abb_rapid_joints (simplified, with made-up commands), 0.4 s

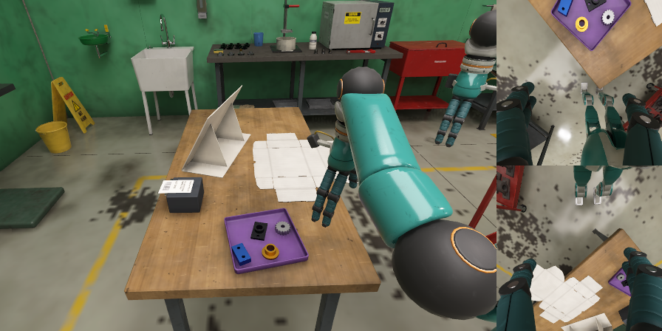R joints 102 60 -51 113 116 -109 -7, 346 -136 1168, 0 0 -100, 0 100 0, 126, tips 0 -75 146, 12 74 147, -12 74 147. L joints 92 64 -56 95 -80 106 -37, 468 228 1106, 0 0 -100, 0 -100 0, 126, tips 0 75 145, 12 -74 147, -12 -74 147. Torso joints 483. Base. Camera 297 708 1495, 56 -63 -54, -76 -65 -2
T_ROB_R: MoveAbsJ [101.7,59.8,-50.6,113.4,115.7,-109.4,-6.7], v10, fine, tool0;
T_ROB_R: g_MoveTo 126.1;
T_ROB_R: Set_thumb [0.0,-74.9,145.6];
T_ROB_R: Set_index [11.5,73.6,146.7];
T_ROB_R: Set_middle [-11.5,73.6,146.7];
T_ROB_L: MoveAbsJ [92.0,64.3,-56.3,95.0,-79.9,106.4,-36.8], v10, fine, tool0;
T_ROB_L: g_MoveTo 126.1;
T_ROB_L: Set_thumb [0.0,75.1,145.4];
T_ROB_L: Set_index [11.5,-74.0,146.6];
T_ROB_L: Set_middle [-11.5,-74.0,146.6];
Set_torso [483.0];
Set_base [0.0,0.0,0.0];

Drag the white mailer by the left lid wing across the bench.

T_ROB_R: MoveAbsJ [101.8,59.7,-50.6,113.4,115.7,-109.4,-6.6], v30, fine, tool0;
T_ROB_L: MoveAbsJ [92.0,64.4,-56.3,95.1,-79.9,106.4,-36.8], v30, fine, tool0;
Set_base [-0.1,-17.6,1.1];
